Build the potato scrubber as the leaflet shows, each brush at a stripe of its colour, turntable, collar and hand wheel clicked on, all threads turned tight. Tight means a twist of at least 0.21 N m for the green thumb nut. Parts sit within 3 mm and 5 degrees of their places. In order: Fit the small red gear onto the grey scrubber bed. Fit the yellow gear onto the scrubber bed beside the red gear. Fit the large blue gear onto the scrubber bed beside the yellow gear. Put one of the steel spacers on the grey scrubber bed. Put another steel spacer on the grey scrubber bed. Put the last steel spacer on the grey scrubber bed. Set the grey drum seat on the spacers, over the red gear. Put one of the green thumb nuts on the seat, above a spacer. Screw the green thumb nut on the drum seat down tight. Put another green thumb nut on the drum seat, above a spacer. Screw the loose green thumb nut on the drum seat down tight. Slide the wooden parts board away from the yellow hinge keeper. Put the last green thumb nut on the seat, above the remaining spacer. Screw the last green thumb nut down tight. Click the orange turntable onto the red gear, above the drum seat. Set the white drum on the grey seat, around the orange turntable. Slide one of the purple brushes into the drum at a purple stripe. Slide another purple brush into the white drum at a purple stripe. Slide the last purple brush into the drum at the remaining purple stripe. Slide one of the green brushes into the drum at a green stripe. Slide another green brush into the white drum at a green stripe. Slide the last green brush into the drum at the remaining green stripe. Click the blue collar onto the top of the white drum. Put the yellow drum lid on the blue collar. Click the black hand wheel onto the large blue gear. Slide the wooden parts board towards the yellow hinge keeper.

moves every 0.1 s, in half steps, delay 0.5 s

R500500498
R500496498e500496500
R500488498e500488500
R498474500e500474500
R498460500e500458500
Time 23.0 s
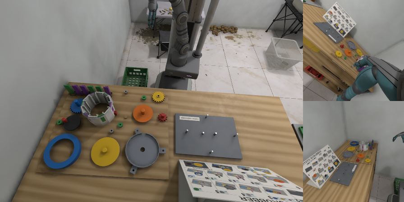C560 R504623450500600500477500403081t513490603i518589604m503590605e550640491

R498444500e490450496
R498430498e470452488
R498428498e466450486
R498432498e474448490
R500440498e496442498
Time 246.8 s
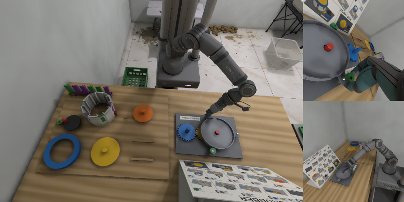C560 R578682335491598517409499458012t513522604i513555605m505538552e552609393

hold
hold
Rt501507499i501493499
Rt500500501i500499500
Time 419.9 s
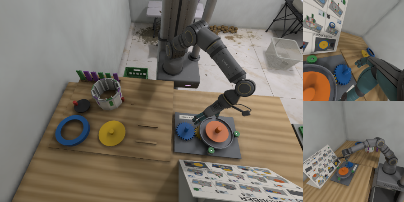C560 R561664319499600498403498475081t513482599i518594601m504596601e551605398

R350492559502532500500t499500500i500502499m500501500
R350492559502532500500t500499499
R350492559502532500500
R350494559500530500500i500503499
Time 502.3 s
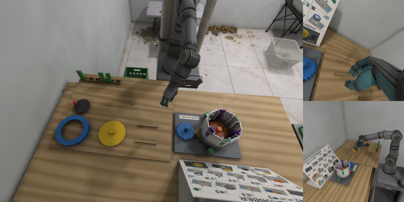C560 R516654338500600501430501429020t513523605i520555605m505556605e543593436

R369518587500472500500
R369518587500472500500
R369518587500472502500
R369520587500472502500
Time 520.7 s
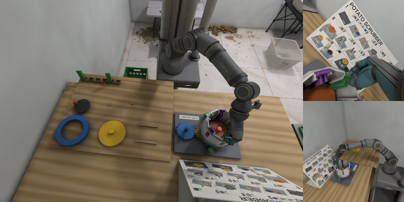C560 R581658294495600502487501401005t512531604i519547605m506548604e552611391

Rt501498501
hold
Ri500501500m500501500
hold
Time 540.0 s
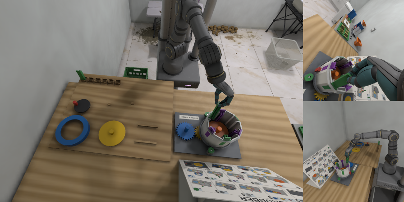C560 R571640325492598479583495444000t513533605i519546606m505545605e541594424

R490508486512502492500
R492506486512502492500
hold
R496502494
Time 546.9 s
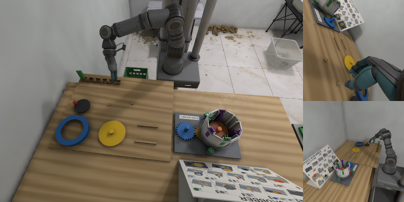C560 R448659378483597485520489403020t513523605i520556606m505556606e526598413

R361520565498526506500e396576535
R365518563498526508500e400578549
R370520561498524508500e408580559
R390518551498520506500
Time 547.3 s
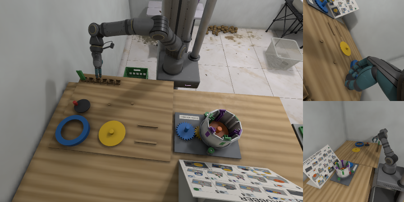C560 R427662388479597487508488401020t513523605i520556606m505556606e510607407

R416518539498516506500
R448512524
hold
hold
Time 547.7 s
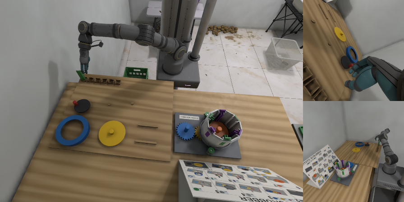C560 R405665398475596489495488401020t513523605i520556606m505556606e493618410

hold
hold
hold
hold
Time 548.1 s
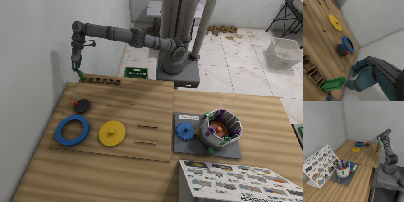C560 R392668405472595491487487402020t513523605i520556606m505556606e482629420

hold
hold
R502498496
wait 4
R500512498500498500500
R500526496500496500500
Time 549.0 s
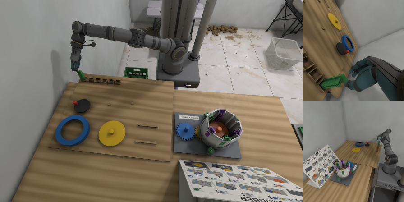C560 R392668405471595491487486402020t513523605i520556606m505556606e482630420

R500536496
R500538496
R500528496500498500500
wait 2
R500504498
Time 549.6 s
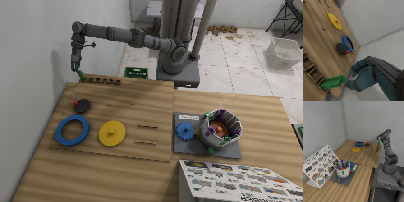C560 R392669405471595490488486402020t513523605i520556606m505556606e482630420

hold
hold
Rt501501500i500494500m500494500
hold
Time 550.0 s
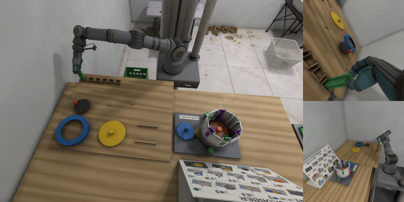C560 R392673404471595490489486402020t512523605i520556606m505556606e482631419

Ri500493500m500494500
Ri500493499m500493499
Ri500493500m500494500
Rt501502499i500498499m500498499
Rt501510497i499496498m500497497
Rt502517495i498494497m500495496
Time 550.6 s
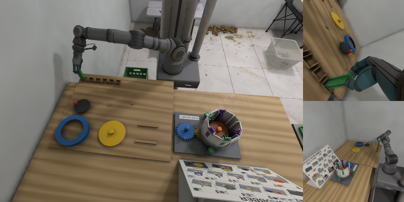C560 R392673404471595490489486401014t512524605i520551606m505551606e482631419

Rt503520494i498492497m500492496
Ri498492496
Rt503520494i499491496m499491496
Ri499492497
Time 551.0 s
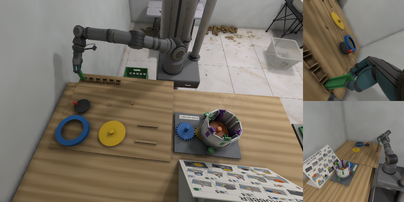C560 R392673404471595490489486401012t512522605i520547606m505547606e482631419

Rt504520494
hold
hold
hold
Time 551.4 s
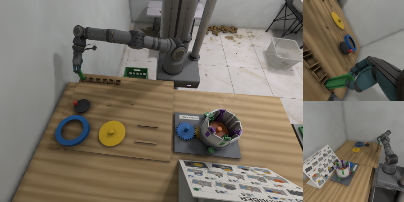C560 R392674404471595490489487401011t511524604i519546605m506548605e482631419

R506478494498498500500
R516458490498496500500
R550442478498486502500t505518495i498495498m499493497
R586444463500474502500t505515496i499496498m499494497e556434456
R618450451500466504500t503515496i499494498m500493497e576420443
R634456445500460504500t501508497i499493497
R640460443500460504500t500509497i498492497
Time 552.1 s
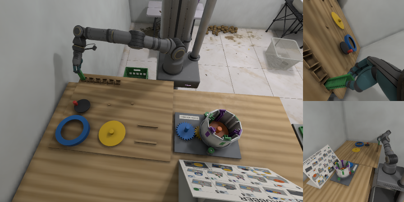C560 R392673404471595490489487401010t510524605i520546605m505548605e482630419

R642462443500458502500t500510496i498491496m499495497
R642462443500458502500t500512496
R642462443500458502500m499494498e598434497
R642464445498458502500e600438509
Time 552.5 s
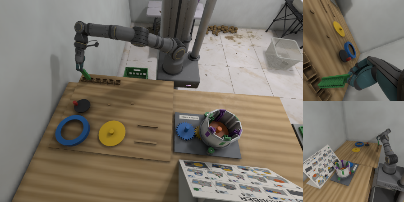C560 R401665400471595487499486401000t513532603i520545605m505544604e488623414

R640464445498458502500
R640464443498458502500t502513495i497491497m500493496
R640464443500458502500
R640466443500458502500
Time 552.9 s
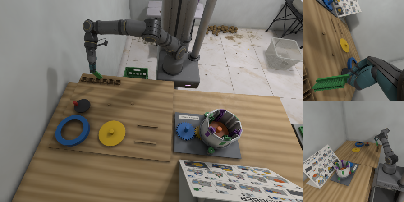C560 R422659391472594481520486403000t512532603i520544604m505543604e503610409

R640466443498458502500
R640466445498458502500
R640466445498456502500
R640466443498458502500
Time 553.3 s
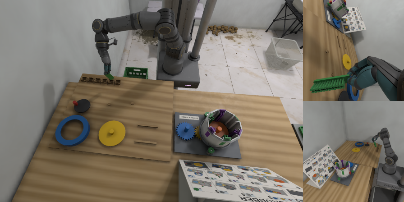C560 R444654383475593474541486410000t512532603i521543604m505543605e519601412

R638466443496458502500
R638466441496458502500
R638466443496458502500
R640468443496458502500
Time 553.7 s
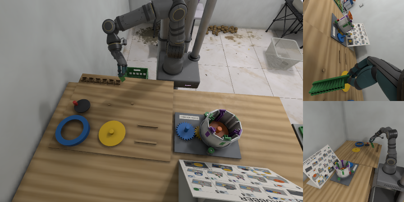C560 R465648374480593469560486421000t512532603i520543605m507543604e530594428

R638468443496458502500
R638470443496458500500t502511497i498492497m498494497
R638470441496458500500t502512495i497492496
R638470441496458500500t502511496
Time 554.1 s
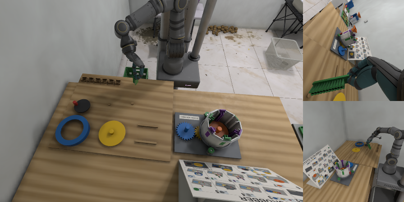C560 R486643365486592463576486436000t512532603i520543605m507543604e532594444

R638472441496458500500t502513495
R640472441496458500500t502511496
R640474441496458500500t502509497i499493497m500496498
R640474441496458500500
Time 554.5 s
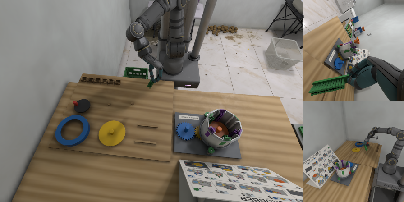C560 R508638356493591459588487455000t512532603i520543605m506543604e532595447

R638476441496458500500t502510497i499492497m499495498
R638478441496458500500t502511496m499495497
R638480441494458498500t502513495i499491496m499494496
R640482441494458498500t502514495
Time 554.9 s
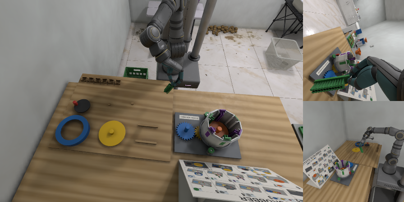C560 R529634347502590457596486475000t512531603i518543605m505543604e532594443

R640484439494458498500i498490496m500493497
R640488439496458498500t503514495i497491497
R638496439496458498500
R632512443496460498500
